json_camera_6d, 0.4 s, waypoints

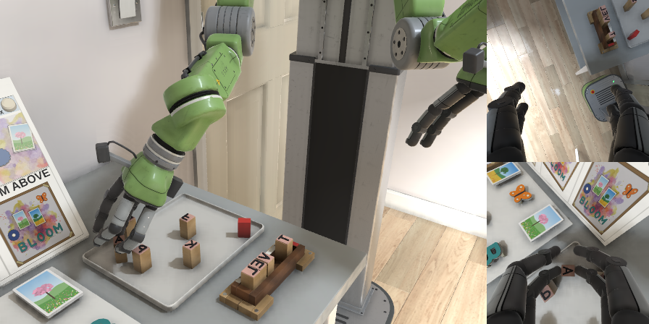R -211 117 721, -56 81 21, -31 -43 85, 19, tips 18 -18 145, 18 16 145, -18 18 146, -18 -18 145. L 306 -7 626, -25 92 29, -53 -38 75, 126, tips 18 74 147, 18 -74 147, -18 -74 147, -18 74 147. Camera 485, 0 -89 -45
{"right": {"position": [-0.211, 0.117, 0.721], "rotation": [-0.773, -0.408, -0.485, -0.306, -0.431, 0.849], "gripper": 0.019, "thumb": [0.018, -0.018, 0.145], "index": [0.018, 0.016, 0.145], "middle": [-0.018, 0.018, 0.146], "ring": [-0.018, -0.018, 0.145]}, "left": {"position": [0.306, -0.007, 0.626], "rotation": [-0.808, -0.033, -0.588, -0.533, -0.383, 0.754], "gripper": 0.126, "thumb": [0.018, 0.074, 0.147], "index": [0.018, -0.074, 0.147], "middle": [-0.018, -0.074, 0.147], "ring": [-0.018, 0.074, 0.147]}}

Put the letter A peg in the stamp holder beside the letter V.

{"right": {"position": [-0.212, 0.118, 0.723], "rotation": [-0.773, -0.408, -0.486, -0.306, -0.431, 0.849], "gripper": 0.000, "thumb": [0.018, 0.002, 0.136], "index": [0.018, -0.010, 0.131], "middle": [-0.018, -0.015, 0.128], "ring": [-0.018, 0.014, 0.128]}, "left": {"position": [0.305, -0.007, 0.626], "rotation": [-0.808, -0.033, -0.588, -0.534, -0.382, 0.754], "gripper": 0.126, "thumb": [0.018, 0.074, 0.147], "index": [0.018, -0.074, 0.147], "middle": [-0.018, -0.074, 0.147], "ring": [-0.018, 0.074, 0.147]}}
